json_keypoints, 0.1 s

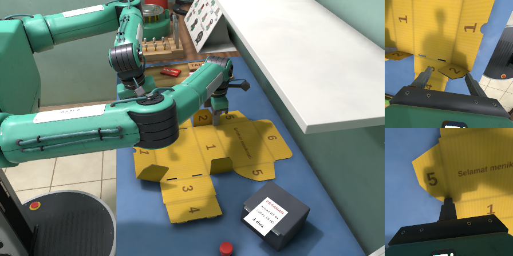R 698 11 16, 2 0 -100, 2 -100 0, 0. L 466 15 81, 19 1 -98, -98 0 -19, 85. Base. Camera 448 -800 706, 16 74 -65, 98 -20 1
{"right": {"points": [695.6, 10.9, 135.8, 697.4, 20.9, 15.8, 697.9, 0.9, 15.8]}, "left": {"points": [442.6, 13.8, 198.7, 414.3, 14.5, 70.7, 517.7, 14.9, 91.2]}, "base": [0.0, 0.0, 0.000]}

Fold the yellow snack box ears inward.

{"right": {"points": [694.5, 11.9, 135.6, 695.0, 21.9, 15.6, 695.5, 1.9, 15.6]}, "left": {"points": [464.9, 14.2, 208.8, 438.9, 14.7, 80.6, 540.8, 15.6, 102.3]}}
